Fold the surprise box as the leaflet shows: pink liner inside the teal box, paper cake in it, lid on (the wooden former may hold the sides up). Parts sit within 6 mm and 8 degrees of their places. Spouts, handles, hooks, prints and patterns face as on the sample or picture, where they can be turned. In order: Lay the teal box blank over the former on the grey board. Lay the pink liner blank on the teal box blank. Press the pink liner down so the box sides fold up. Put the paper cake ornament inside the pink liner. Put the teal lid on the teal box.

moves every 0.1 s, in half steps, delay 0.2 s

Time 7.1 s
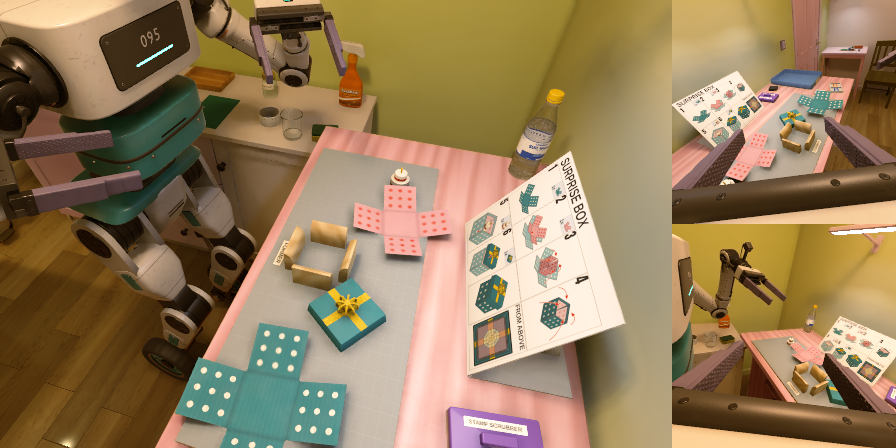C547 R425589366578522559562492422128e339638349 L488587427528538412405498469128e473628520

hold
B499500495
B495500483
B489500467
B485501452
R496500499 L496498499 B482501440
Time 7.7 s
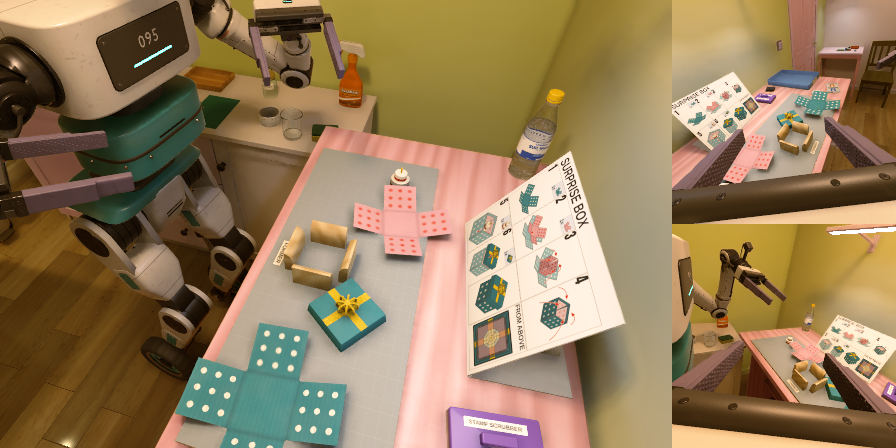C547 R422589365579522557559492420128e336638350 L486587423525539411404498472128e474628518

L500500497 B480501433
B479501432
B480501435
B482501442
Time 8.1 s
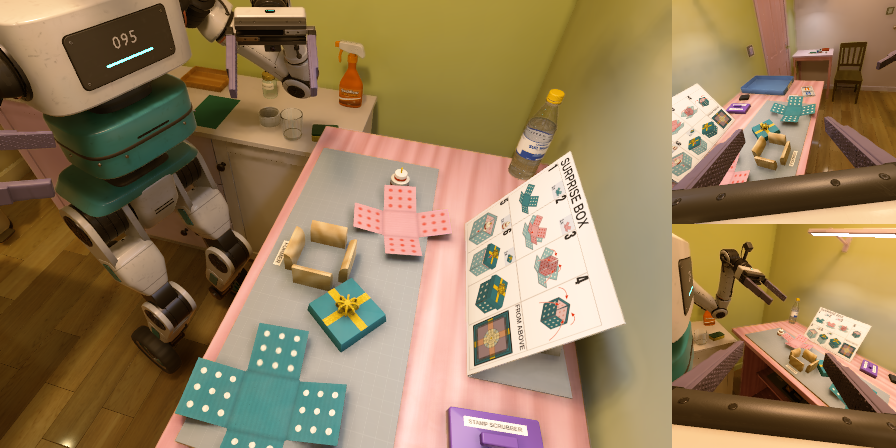C547 R398589363589522541543492410128e313638363 L472587408508539408400498491128e478628505

R501500501 B486501453
L501500501 B490501468
R503500500 B495500484
L503502503
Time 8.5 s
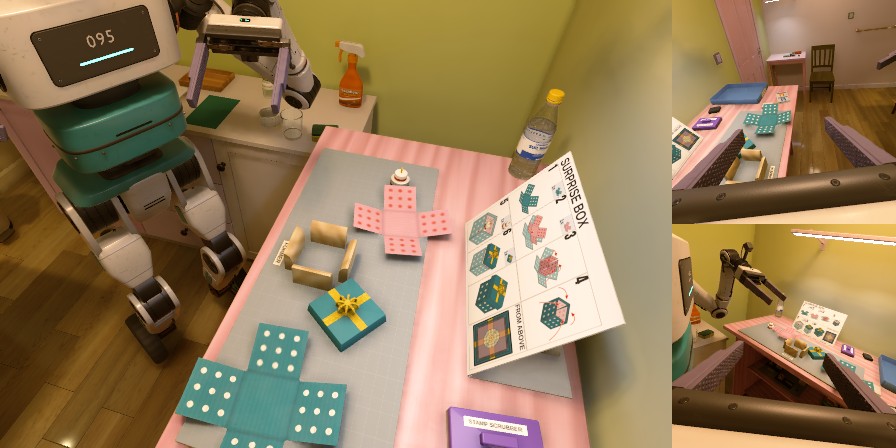C547 R377589365594522526528492404128e292638380 L458587397493538408400498507128e479628491

R504500499
hold
hold
hold
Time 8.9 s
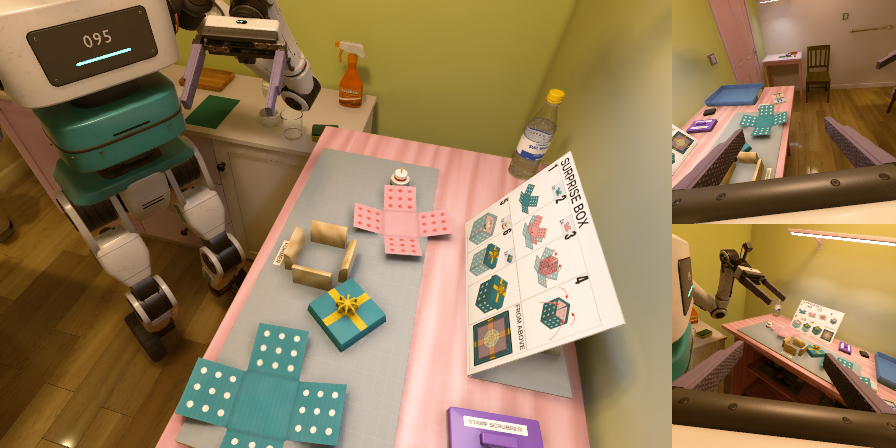C547 R375589365594522525527492404128e289638383 L457587397492538408400498508128e479628489

L508520477503500500481
L518540453507502498500
L523552436510502498500
L526558430510502498500
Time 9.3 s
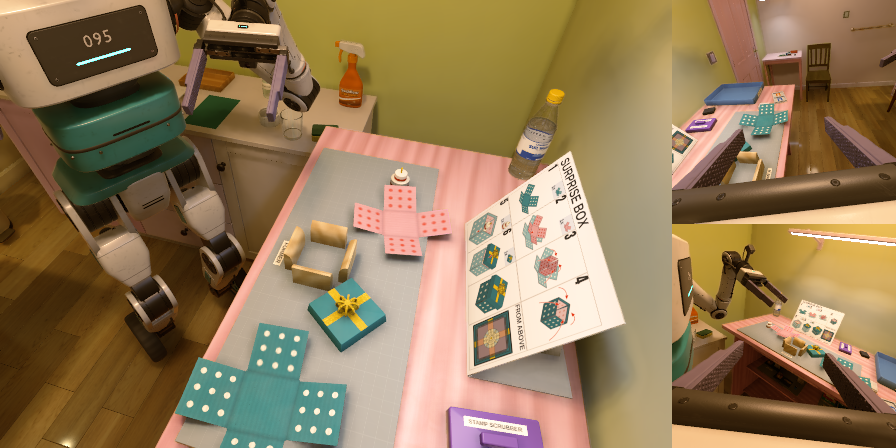C547 R375589365594522525527492404128e289638383 L458592392491541409400498509128e478629488

L527562426510502498500
L528564425510502498500
L528564425510502498500
L527562426510502498500e488504458
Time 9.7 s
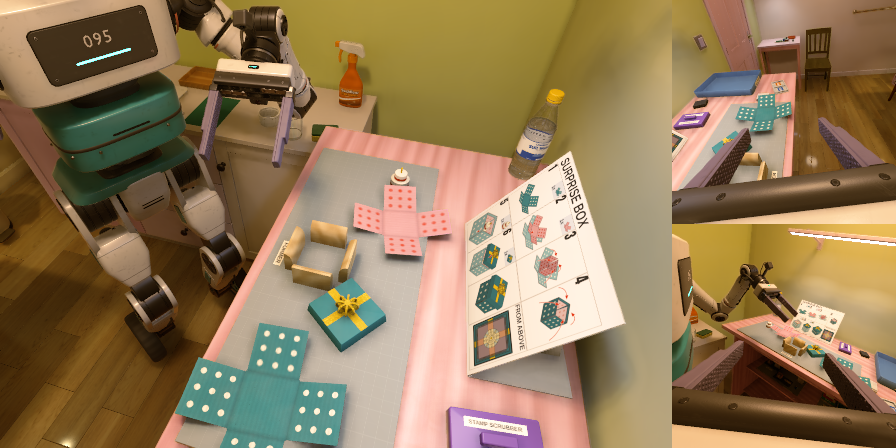C547 R375589365594522524527492404128e289638383 L463603378490547412401498511109e476630484

L528560425510502498500
L528562425510502498500
L530562426511502497500
L527562426511502497500
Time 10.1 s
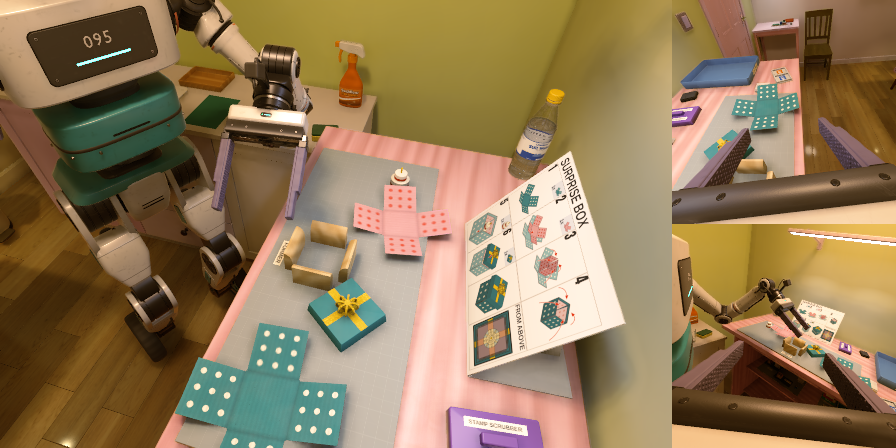C547 R375589365594522524527492404128e289638383 L469617361488554417401498513109e474631475

L528562425508502497500
L528562425508502497500
L530560426508500497500
L527558429508500497500
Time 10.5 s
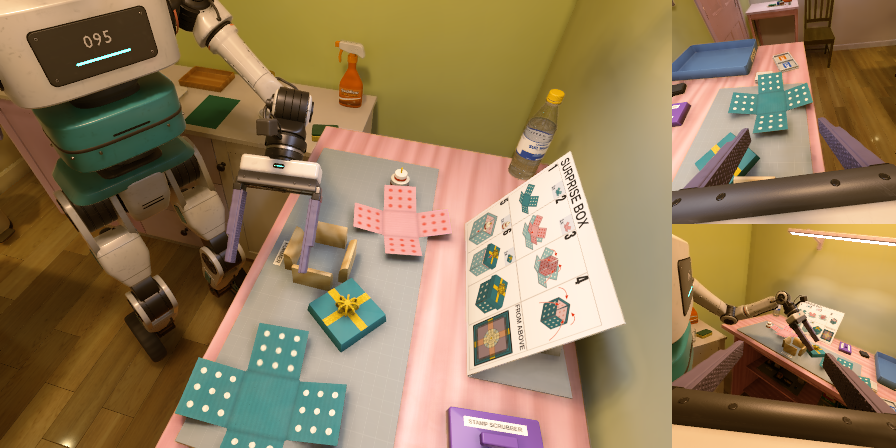C547 R375589365594522524527492404128e289638383 L476633343487562423401499516109e472626461

L523548442508502497500
L516532457506500497500
L510516479
L503504494
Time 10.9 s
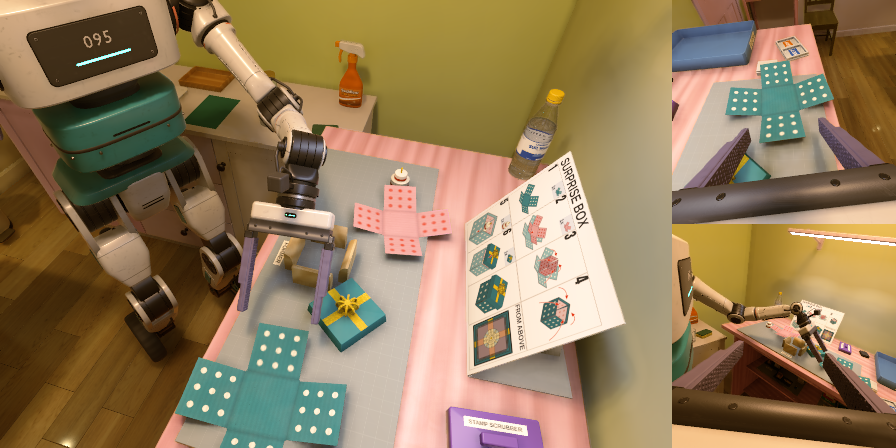C547 R375589365594522524527492404128e289638383 L480643330487567427401500517109e470619449

L500498500500500500500
hold
hold
L498520487
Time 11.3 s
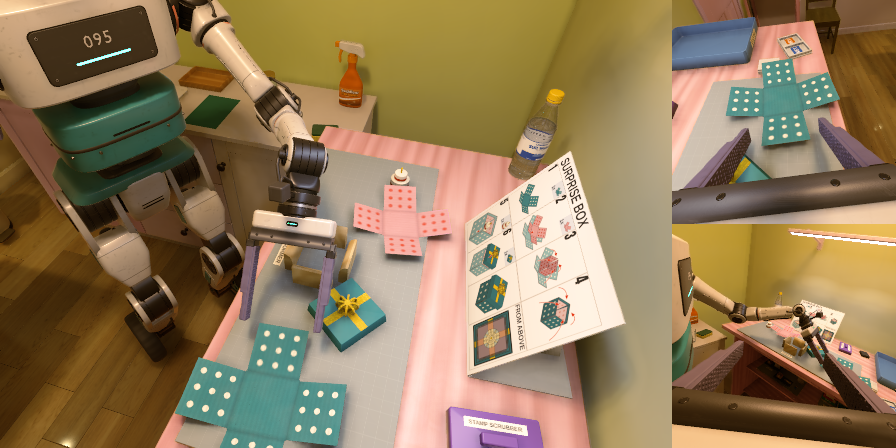C547 R375589365594522525527492404128e289638383 L481644330488567427401500517109e469619449

L498540476
L497544472
L497536477
L498522487
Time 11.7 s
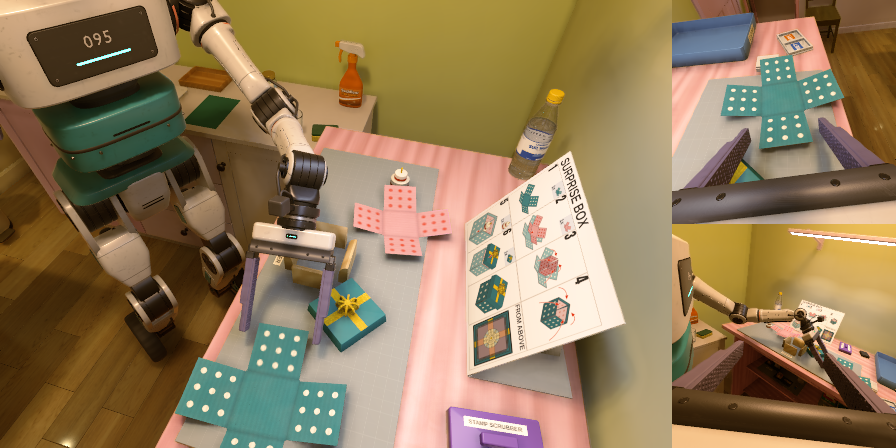C547 R375589365594522525527492404128e289638383 L480650325487567427401500517109e467619445

hold
L500500500
hold
L500500500500500500473
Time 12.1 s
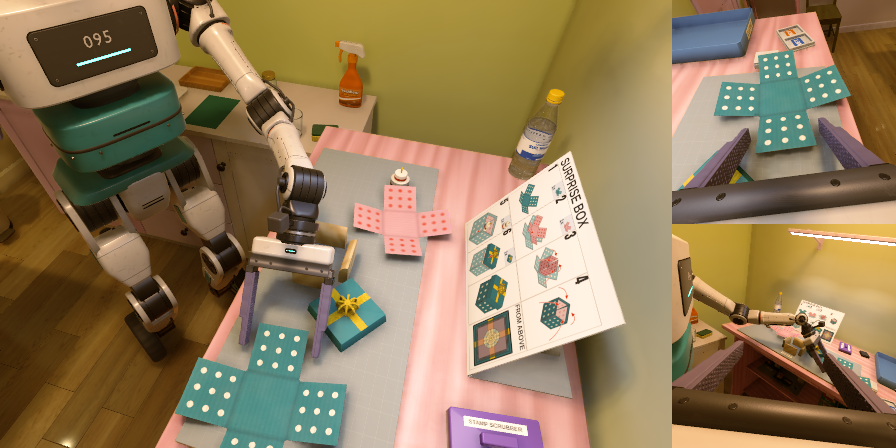C547 R375589365594522525527492404128e289638383 L480653324487567427401500517109e466618444

hold
L500500500
hold
hold
hold
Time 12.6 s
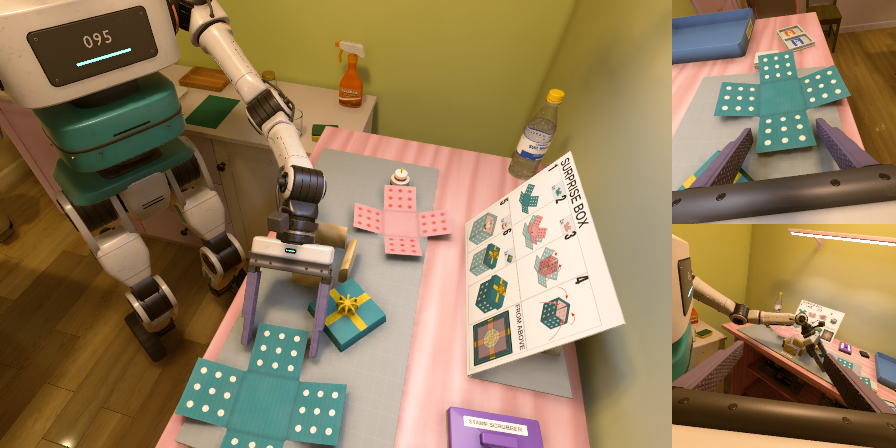C547 R375589365594522525527492404128e289638383 L480653324487567427401500517084e466618444

L501496504e496504501
L506472520
L512448539500502500500
L522444566497504500500
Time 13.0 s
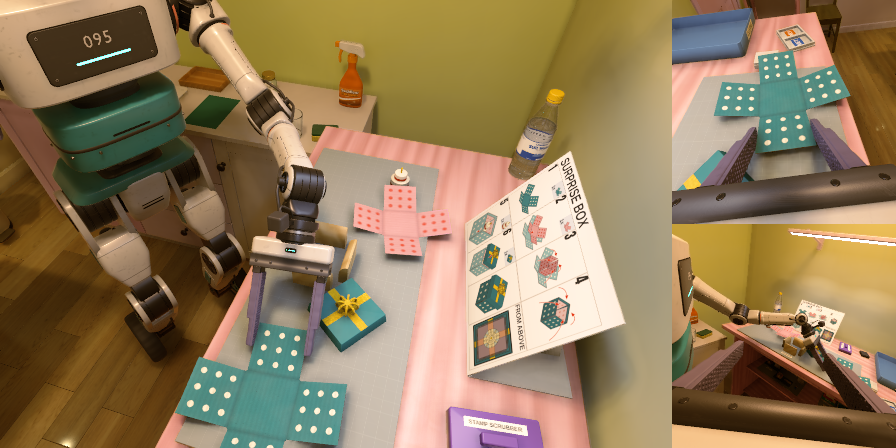C547 R375589365594522525527492404128e289638383 L480652325487567427401500517084e466619445

L527452587497506500500
L529464600499506501500
L530474604499506501500e528524580
L532484605497506503500
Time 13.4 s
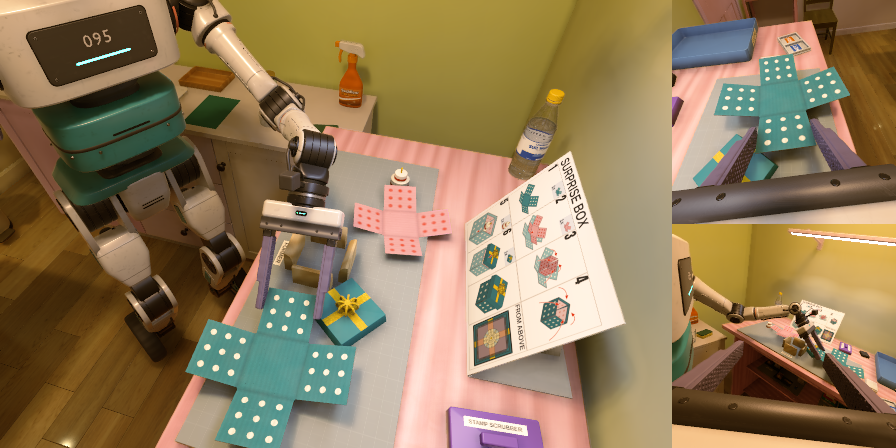C547 R375589365594522525527492404128e289638383 L485641340486566426402501519084e474623460

L532488605
L533494607499504501500
L533498607497506500500
L533500607
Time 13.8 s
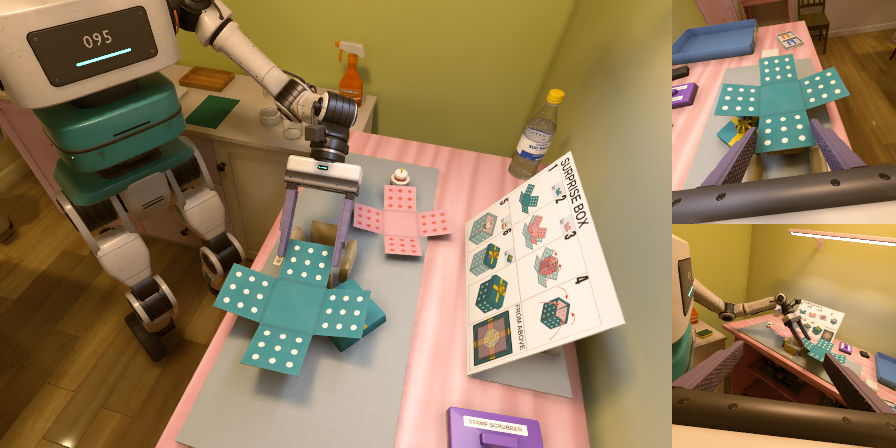C547 R375589365594522525527492404128e289638383 L492637363483564425402500522084e479627479

L532500603499504501500e500502581
L527500584499504501500e498500562
L521500562e498498545
L511500532501502501500
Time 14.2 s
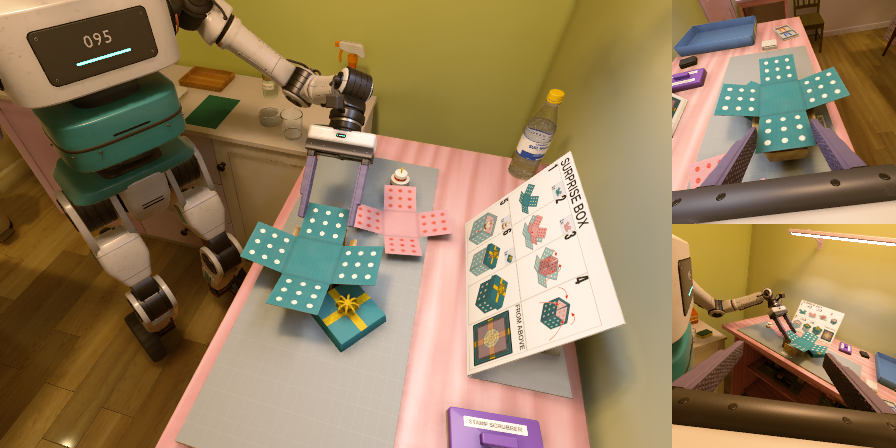C547 R375589365594522525527492404128e289638383 L498637383481563425403501525084e479628494

hold
L500502500
hold
hold
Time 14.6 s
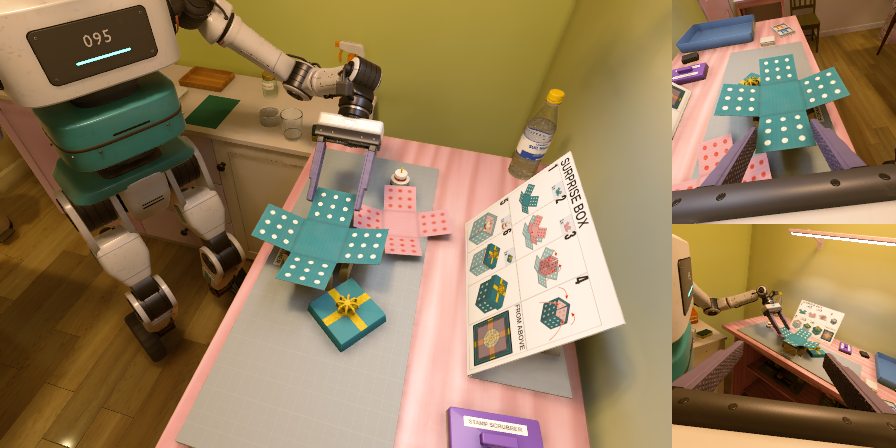C547 R375589365594522525527492404128e289638383 L501637392480563425403500526084e479627500

hold
L501512501
L501522501497500500500
L500526500
L500524500
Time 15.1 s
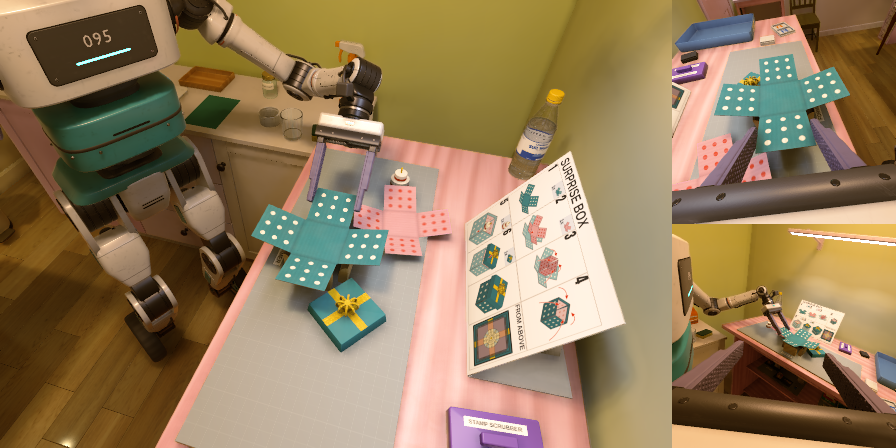C547 R375589365594522525527492404128e289638383 L501638392480563425403500526084e479628500

L500516500
hold
hold
L500502500500500500518
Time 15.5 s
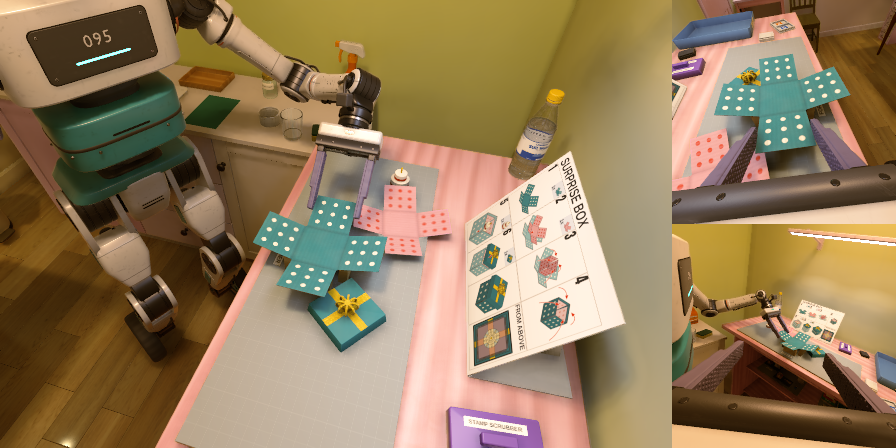C547 R375589365594522525527492404128e289638383 L501643392480562424404500526084e477629501

hold
hold
hold
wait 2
L500482500
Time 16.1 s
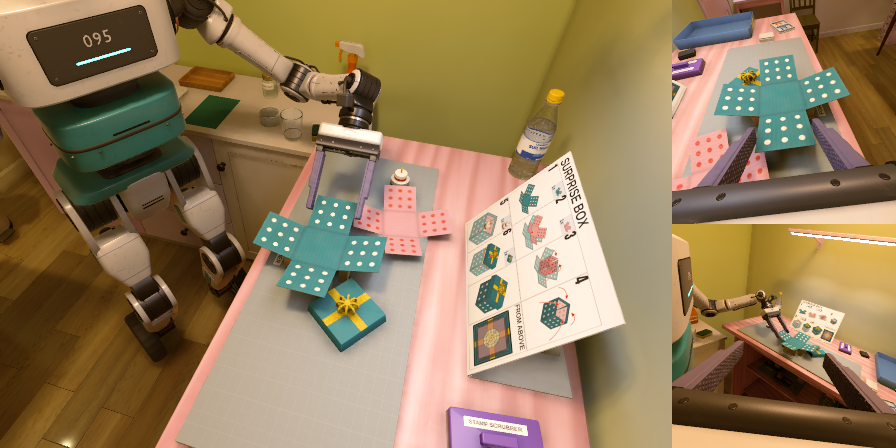C547 R375589365594522525527492404128e289638383 L501643392479562424404500526102e477630501

L501452499500496500500
L519446512497492500500
L546468536497492500500
L566494553496490501500
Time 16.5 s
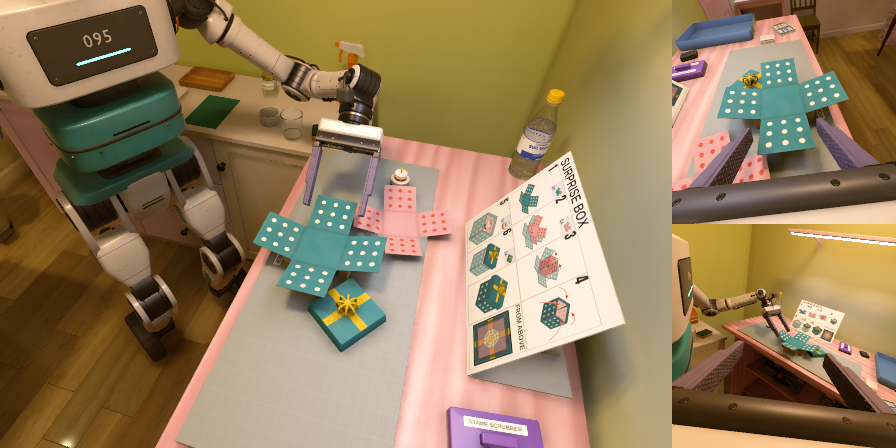C547 R375589365594522525527492404128e289638383 L502637392481562424403500524102e479627502

L576514559496490501500e495498534
L579524562496490501500e493500530
L580526564496490501500e495496526
L580524564496490499500e498494523
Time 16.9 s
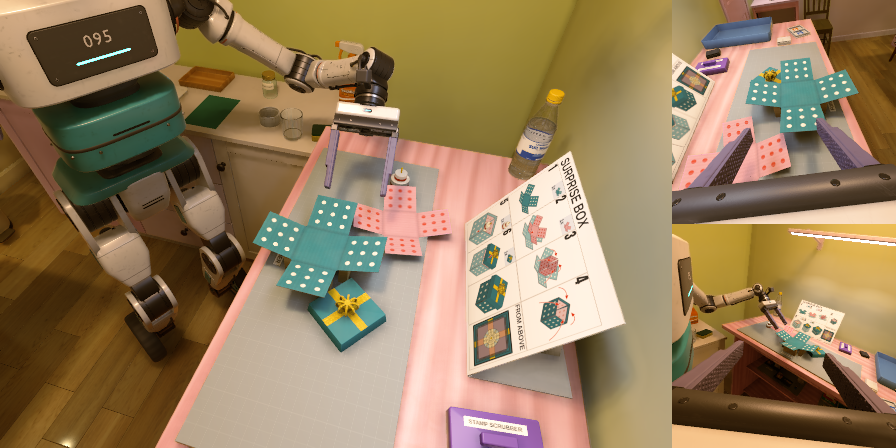C547 R375589365594522525527492404128e289638383 L516636404486559421401500517102e479626509

L579526562497490500500e500492517
L570522554497490500500e504492510
L555516544497492500500
L533510526
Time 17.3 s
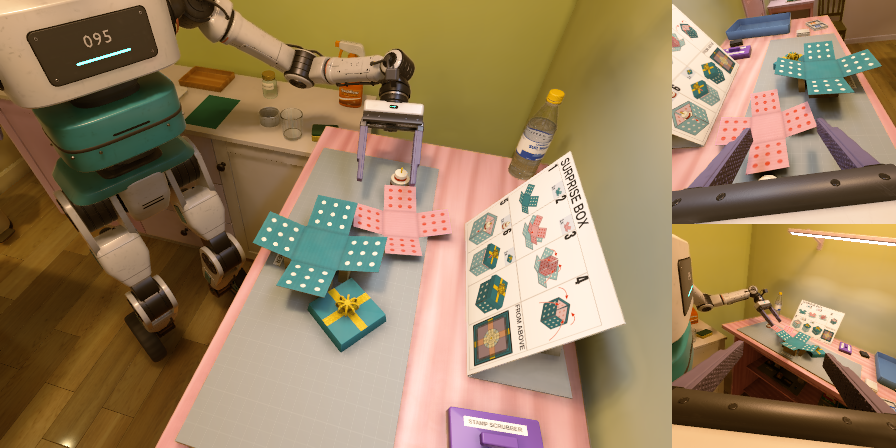C547 R375589365594522525527492404128e289638383 L532641416491557418401500511102e479624512

L514504511
hold
hold
hold
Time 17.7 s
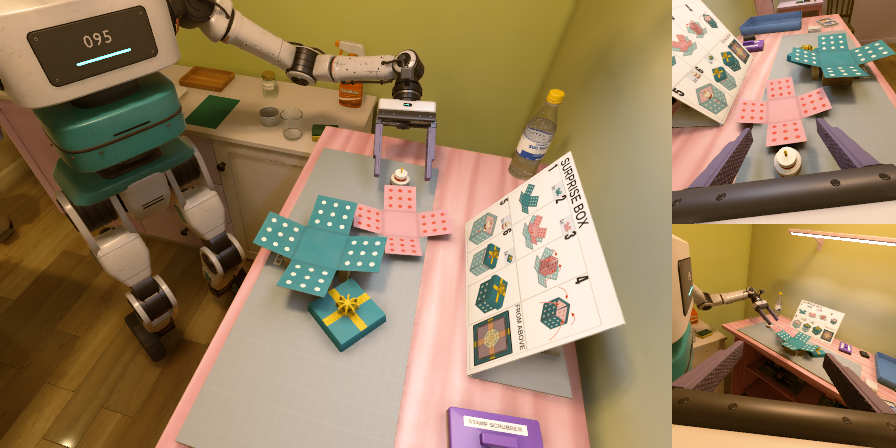C547 R375589365594522525527492404128e289638383 L540644422494556417400500508102e479623513

L498522487
L498542476
L498546473500498500500
L498536479
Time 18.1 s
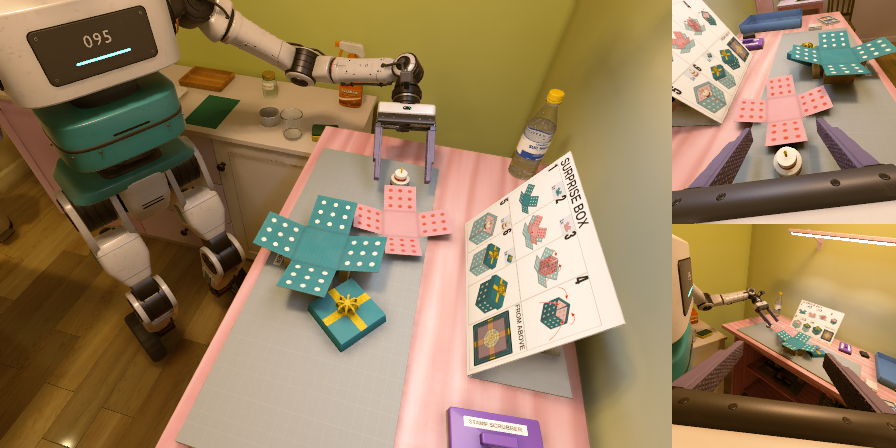C547 R375589365594522525527492404128e289638383 L539648420494556417400500508102e479625511

L498522487
hold
L500500500
hold
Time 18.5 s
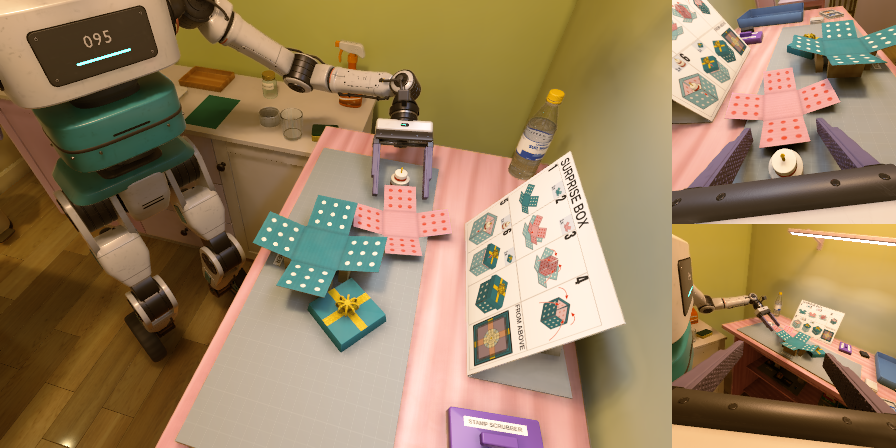C547 R375589365594522525527492404128e289638383 L539653417494556417400500507102e478626509

L500500500500500500467
hold
hold
hold
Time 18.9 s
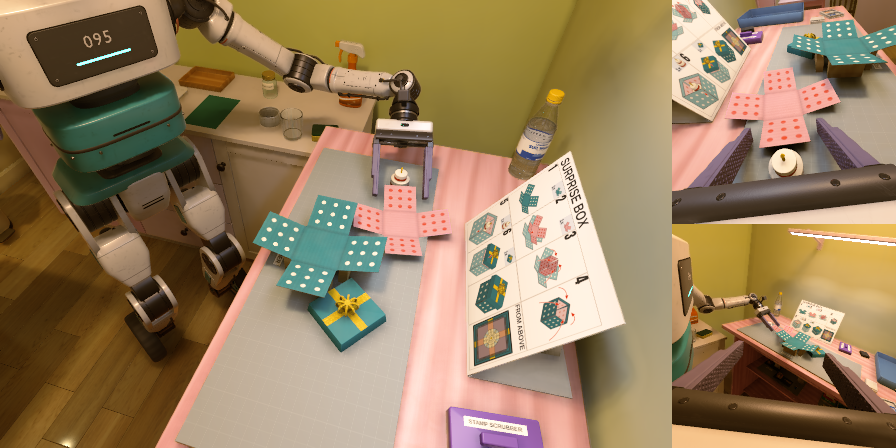C547 R375589365594522525527492404128e289638383 L539653417495556417400500507095e478626509

hold
hold
L503496500
L517480494
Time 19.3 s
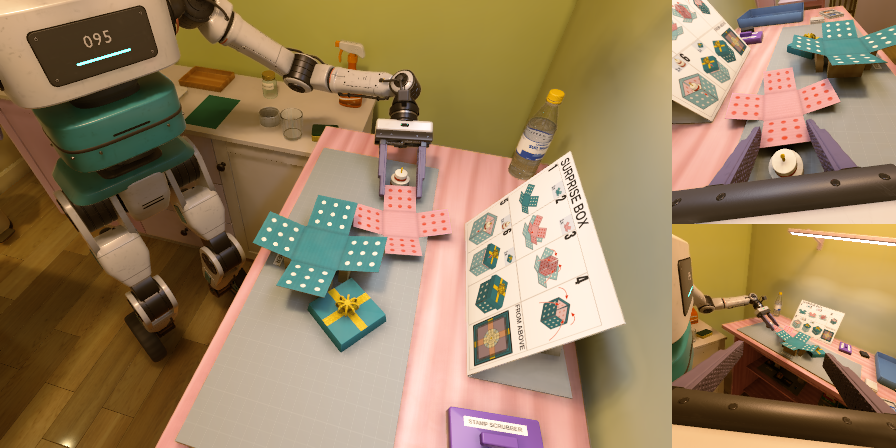C547 R375589365594522525527492404128e289638383 L539653417494556417400500507072e478626509

L530458490
L524428490
L504408493e522470491
L476410485501504499500
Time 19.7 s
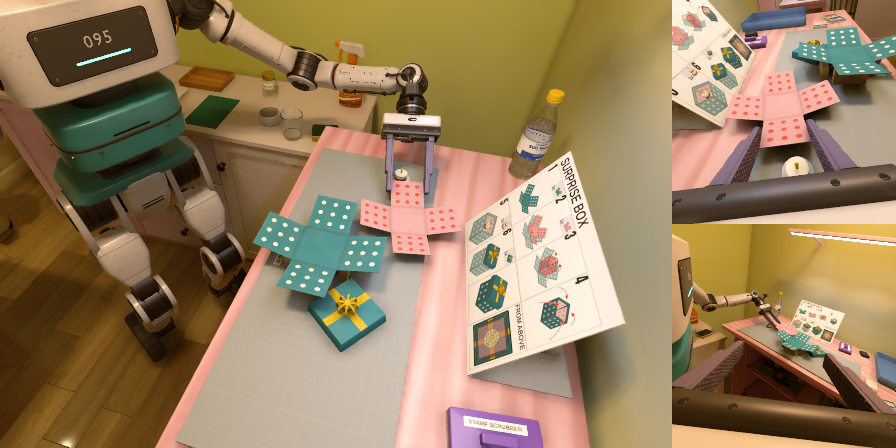C547 R375589365594522525527492404128e289638383 L543647415494556417400500507072e481624506

L450432468500506500500
L427470455500510500500
L410502447499512501500
L404518444499512501500e479536490
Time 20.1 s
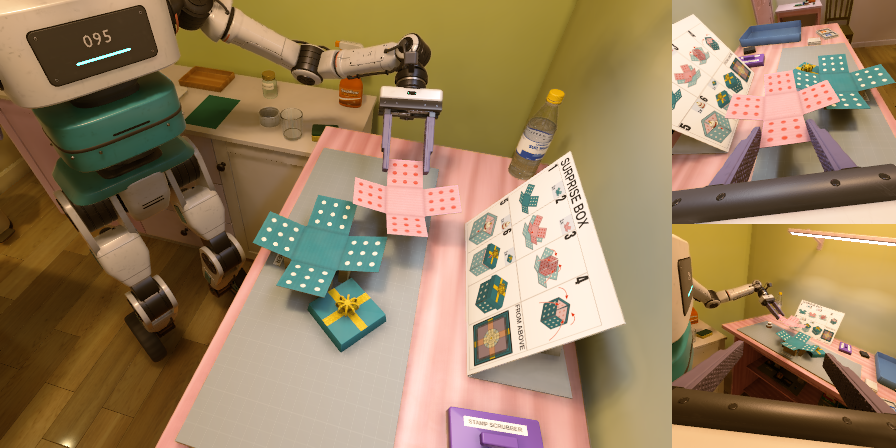C547 R375589365594522525527492404128e289638383 L534630409491557418401500511072e484620505

L404518444499514501500e479534485
L404518444499514501500e481528482
L408518445500512500500e483526481
L424514455500510500500
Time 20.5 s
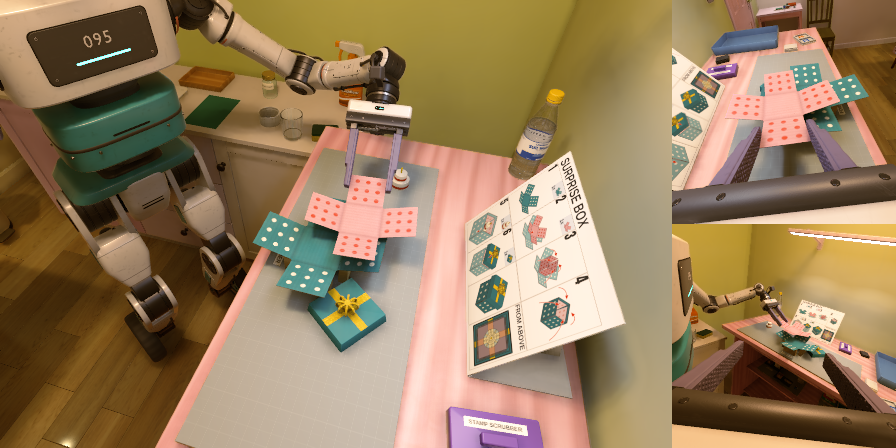C547 R375589365594522525527492404128e289638383 L513634396483556419402500520072e479627503

L446510467499508501500
L471504484
hold
hold
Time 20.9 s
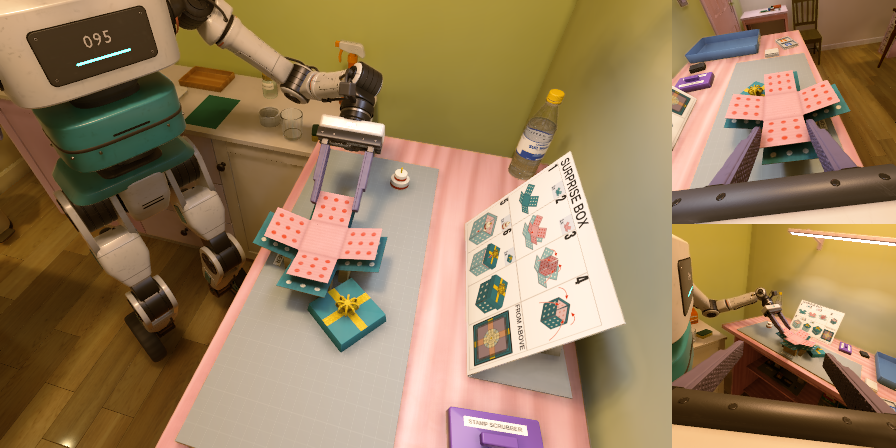C547 R375589365594522525527492404128e289638383 L500636389479556420403500525072e477630500

hold
hold
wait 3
L501514501506502497500
L501524499510502496500
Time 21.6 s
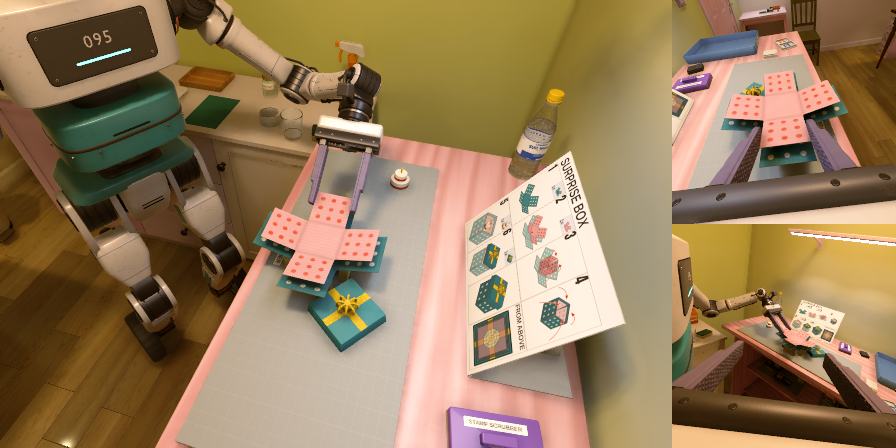C547 R375589365594522525527492404128e289638383 L500636389478556420403499526072e477630500

L500522497515500495500
L500514497518500495500
L501506499515500495500
L500502500511500497500
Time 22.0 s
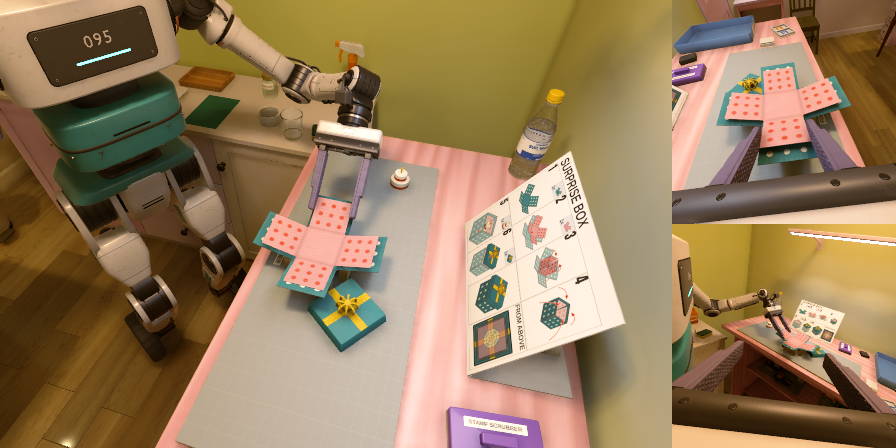C547 R375589365594522525527492404128e289638383 L500640389480563425404500526072e478629498

L500502500507500498500
L500500500
hold
hold
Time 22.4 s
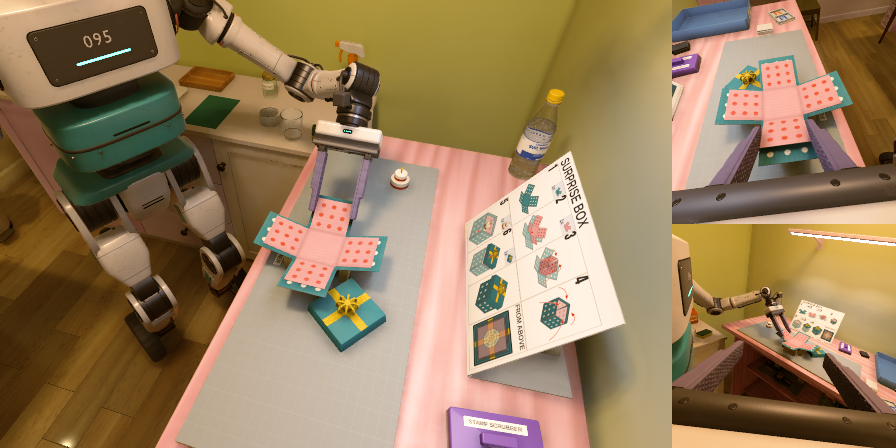C547 R375589365594522525527492404128e289638383 L501640389481569430404500526072e481626495

hold
hold
L499500499
hold
L499500499
L499500499
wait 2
L500500500500500500519
hold
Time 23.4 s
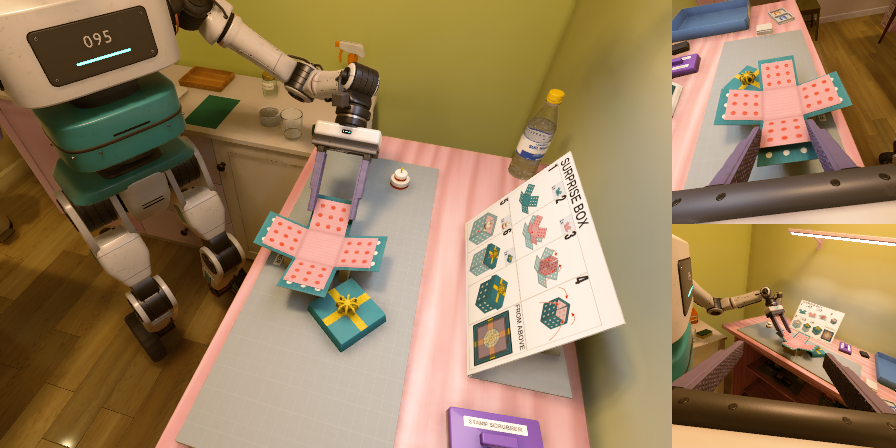C547 R375589365594522525527492404128e289638383 L500640388481569430404500526072e481626495

hold
hold
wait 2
L500492503
L502474507
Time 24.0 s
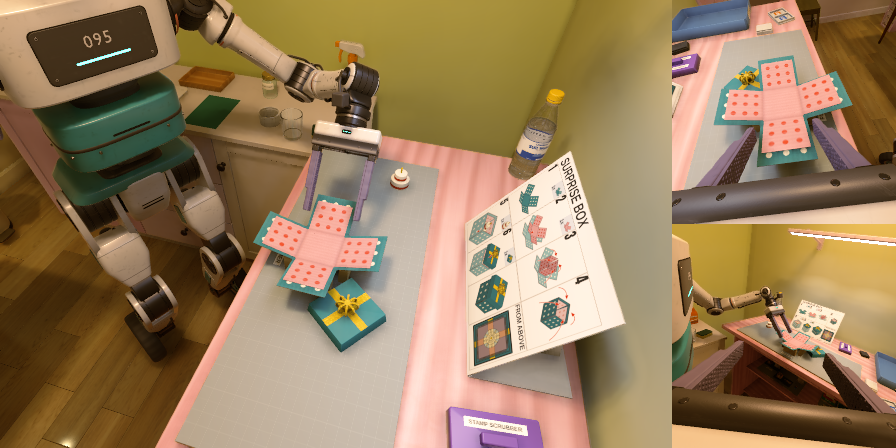C547 R375589365594522525527492404128e289638383 L500640388481569430404500526091e481626495

L503464508
L503466508
L502478507
hold
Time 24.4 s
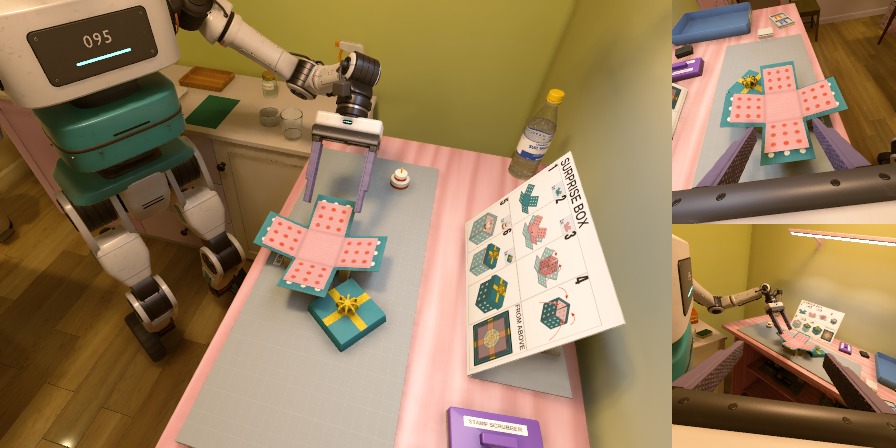C547 R375589365594522525527492404128e289638383 L501634390481569430404500526091e483623496

hold
hold
L495504482508500497460
L491510461518500495460
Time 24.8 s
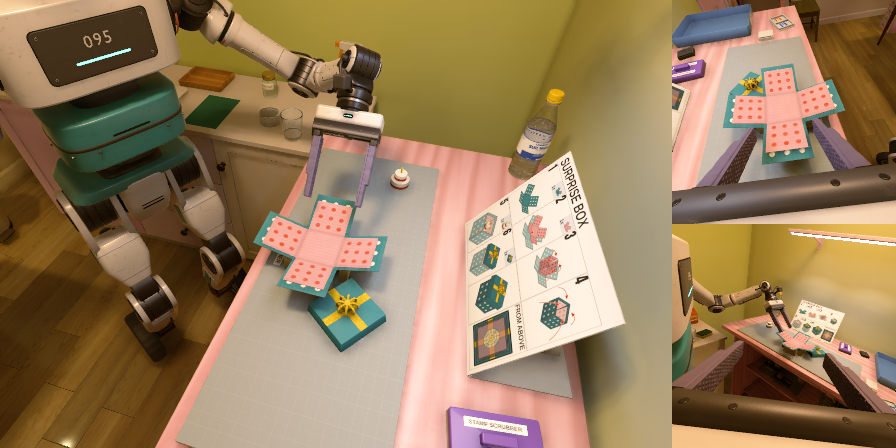C547 R375589365594522525527492404128e289638383 L501633390481569430404500526091e483623496

L486516445527500492460
L485518441531500491500
L483514439531500491500
L483512442530500492460e493460401
